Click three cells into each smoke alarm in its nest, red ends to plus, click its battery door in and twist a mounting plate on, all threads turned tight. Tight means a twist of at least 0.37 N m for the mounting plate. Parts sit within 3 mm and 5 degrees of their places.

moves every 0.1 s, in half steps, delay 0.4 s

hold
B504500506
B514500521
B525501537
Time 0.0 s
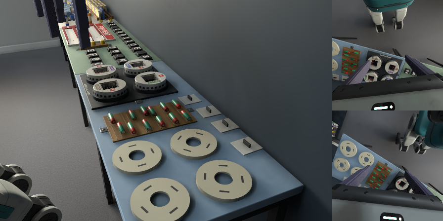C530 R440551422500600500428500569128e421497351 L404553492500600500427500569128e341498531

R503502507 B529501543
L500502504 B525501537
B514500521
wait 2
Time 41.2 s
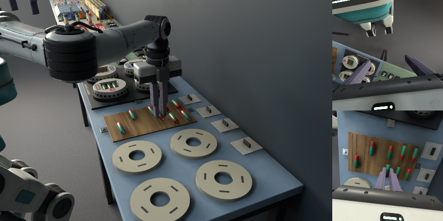C530 R492614441500600500588500547013e458542374 L368553523500600500419500559128e303501556

R493490551503462499500e520482537 Le500500500
R494492550500464500500
R495490551500464500500
R491492550500462500500
R494490550501462498500
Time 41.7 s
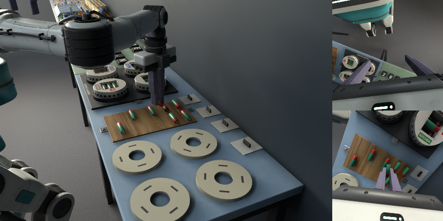C530 R490612455500600500566500575013e464539385 L368553523500600500419500559128e303501556

R494490550500464500500
R493490551500464500500
R493492551500462500500
R494494550502462501500
R494494550502464501500
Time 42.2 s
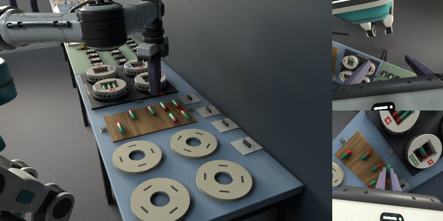C530 R488609469500600500536500593013e469535397 L368553523500600500419500559128e303500556

R493496551501464498500
R493498551501462498500
R494500550500462500500e502488550
R494500550500464500500
R494500550501464498500
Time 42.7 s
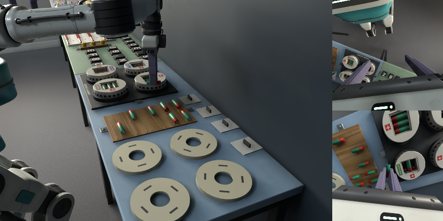C530 R486607483500600500500500600013e471533410 L368553524500600500419500559128e303500556

R493500540501470498500
R497500528500478500500
R498500515
hold
R500500500
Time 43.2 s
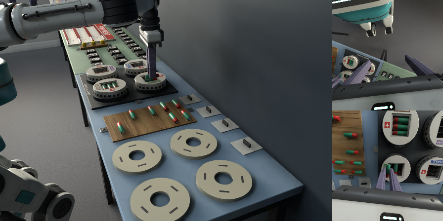C530 R484607496500600500467500594013e471531423 L368553524500600500419500559128e303501556

hold
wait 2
R500512500500498500500
R500524500
R501522498
R500510500500500500510
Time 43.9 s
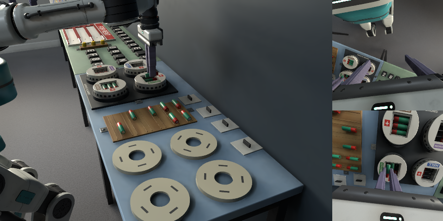C530 R484607498500600500463500593013e471531425 L368553524500600500419500559128e303501556

R500502500500500500506
hold
R500500500
hold
hold
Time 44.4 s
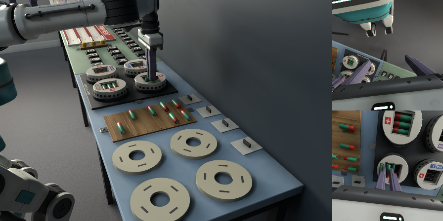C530 R484611498500600500462500592013e471533425 L368553524500600500419500559128e303501556

hold
R498498503
R496496507500500500481
R499496506
hold
R500500500
